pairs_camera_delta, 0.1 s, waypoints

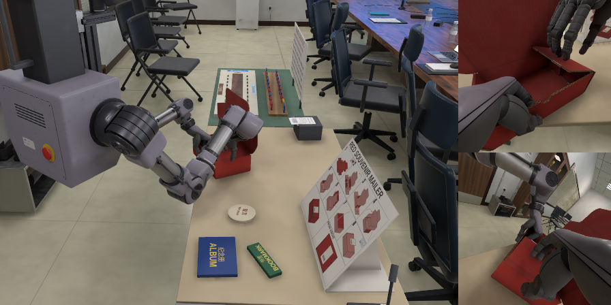R -4 3 1646, -9 79 61, -45 -58 68, 52, tips 15 13 124, 23 79 125, 5 82 125, -14 81 121, -35 81 110. L -110 20 1769, -1 100 2, -95 0 -31, 0, tips 15 -38 124, 21 -51 125, 5 -50 125, -11 -48 121, -28 -49 109. Base. Camera 1664, 1 -88 -47

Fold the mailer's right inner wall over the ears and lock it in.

R: position x=-7 y=+10 z=+16 rotation rx=-1.8 ry=+0.4 rz=-0.4 grip=+2 thumb thumb_x=+0 thumb_y=+0 thumb_z=+0 index index_x=+0 index_y=+4 index_z=+0 middle middle_x=+0 middle_y=+2 middle_z=+0 ring ring_x=-1 ring_y=+1 ring_z=+0 little little_x=+0 little_y=+0 little_z=+0 | L: position x=-2 y=+6 z=+2 rotation rx=-0.1 ry=-0.2 rz=+0.4 thumb thumb_x=+5 thumb_y=-39 thumb_z=-22 index index_x=-2 index_y=+22 index_z=-12 middle middle_x=+0 middle_y=+6 middle_z=-3 ring ring_x=+1 ring_y=+7 ring_z=-4 little little_x=+0 little_y=+0 little_z=+0 | base forward=+0 left=+0 turn_left=+0.0
